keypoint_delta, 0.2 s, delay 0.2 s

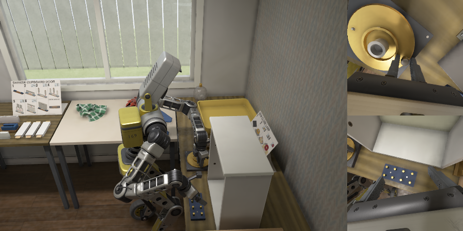R 101 1069 926, 50 82 28, 48 0 -87, 110. L 147 1189 1271, 0 100 0, 38 0 -92, 26. Base. Camera 1231, -1 55 84, 100 1 0

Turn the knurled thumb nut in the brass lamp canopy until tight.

R500500500 L500500500493500515506500484 B500500500
